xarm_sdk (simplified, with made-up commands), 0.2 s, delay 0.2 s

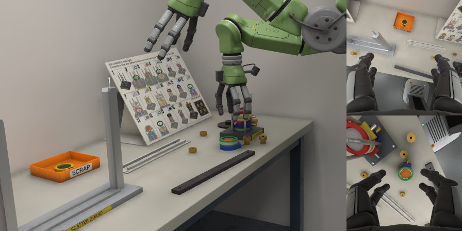R 473 -13 107, 0 1 -100, -83 56 0, 74, tips 18 -47 147, 18 43 147, -18 43 147, -18 -43 147. L 469 321 348, 47 8 -88, 17 -98 0, 126, tips 18 74 147, 18 -74 147, -18 -74 147, -18 74 147. Base. Camera -234 1352 478, 55 -80 -23, -83 -55 -5
right.set_servo_cartesian([472.6, -13.0, 107.2, 180.0, 0.5, -124.2])
right.set_gripper_position(502)
right.move_thumb(18.4, -47.1, 146.8)
right.move_index(18.4, 43.4, 146.7)
right.move_middle(-18.4, 43.1, 146.9)
right.move_ring(-18.4, -43.1, 146.5)
left.set_servo_cartesian([468.9, 321.4, 348.2, 179.9, -28.2, 10.0])
left.set_gripper_position(850)
left.move_thumb(18.4, 73.9, 146.6)
left.move_index(18.4, -74.1, 146.6)
left.move_middle(-18.4, -74.1, 146.6)
left.move_ring(-18.4, 74.0, 146.6)
base.move(0.0, 0.0, 0.0)

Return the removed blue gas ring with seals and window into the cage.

right.set_servo_cartesian([470.0, -4.1, 57.0, 179.9, 0.1, -134.5])
right.set_gripper_position(457)
right.move_thumb(18.4, -43.1, 146.8)
right.move_index(18.4, 40.8, 146.7)
right.move_middle(-18.4, 40.8, 146.9)
right.move_ring(-18.4, -40.7, 146.5)
left.set_servo_cartesian([468.7, 321.3, 348.2, 179.9, -28.2, 10.0])
left.move_thumb(18.4, 74.0, 146.6)
left.move_ring(-18.4, 74.1, 146.5)
base.move(-0.1, -0.1, 0.0)
